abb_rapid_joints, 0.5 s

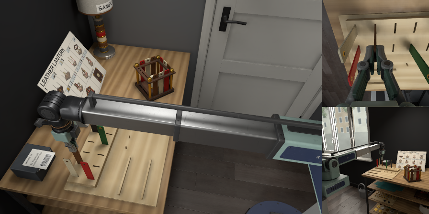R joints -2 92 249 249 0 -92 2, 1007 37 158, 0 0 -100, 1 -100 0, 3. Torso joints 626. Base. Camera 604 458 917, 12 -66 -74, -98 -19 1
MoveAbsJ [-2.2,91.8,249.1,249.1,0.0,-91.7,1.8], vmax, fine, tool0;
g_MoveTo 2.9;
Set_torso [626.3];
Set_base [0.0,0.0,0.0];

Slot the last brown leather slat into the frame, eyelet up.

MoveAbsJ [-1.0,94.7,247.7,247.7,0.0,-94.6,2.3], vmax, fine, tool0;
g_MoveTo 0.0;
